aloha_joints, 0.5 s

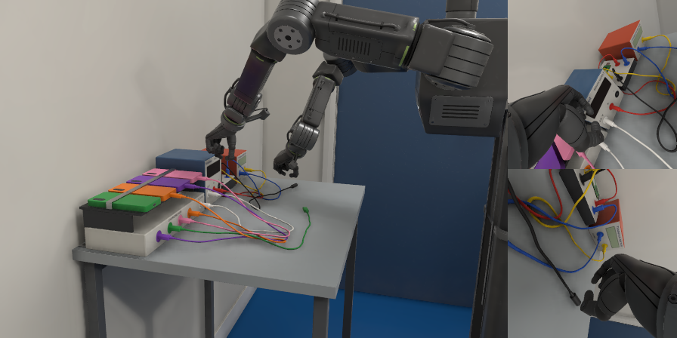R joints 93 33 -140 104 42 -81 104, 486 -297 862, -16 -50 -85, 93 -36 4, 7, tips 15 25 91, 15 53 92, 6 36 62, -8 34 55, -18 33 50. L joints 106 3 -138 76 83 -22 59, 612 -34 960, 0 0 -100, -86 51 0, 7, tips 15 -26 90, 15 -53 92, 5 -37 62, -8 -34 55, -18 -33 50. Torso joints 782. Base. Camera 178 1184 1255, 27 -93 -24, -96 -28 1
[1.853, 0.045, -2.416, 1.332, 1.443, -0.376, 1.021, 0.08, 0.015, -0.026, 0.090, 0.015, -0.053, 0.092, 0.005, -0.037, 0.062, -0.008, -0.034, 0.055, -0.018, -0.033, 0.050, 1.627, 0.579, -2.445, 1.819, 0.735, -1.417, 1.815, 0.08, 0.015, 0.025, 0.091, 0.015, 0.053, 0.092, 0.006, 0.036, 0.062, -0.008, 0.034, 0.055, -0.018, 0.033, 0.050, 0.782, 0.000, 0.000, 0.000]

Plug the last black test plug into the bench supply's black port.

[1.852, 0.045, -2.417, 1.331, 1.441, -0.375, 1.024, 0.08, 0.015, -0.026, 0.090, 0.015, -0.054, 0.091, 0.005, -0.037, 0.062, -0.008, -0.034, 0.055, -0.018, -0.033, 0.050, 1.647, 0.477, -2.560, 1.793, 0.790, -1.415, 1.834, 0.08, 0.015, 0.026, 0.091, 0.014, 0.054, 0.091, 0.005, 0.036, 0.062, -0.008, 0.034, 0.055, -0.017, 0.033, 0.050, 0.783, 0.000, 0.000, 0.000]
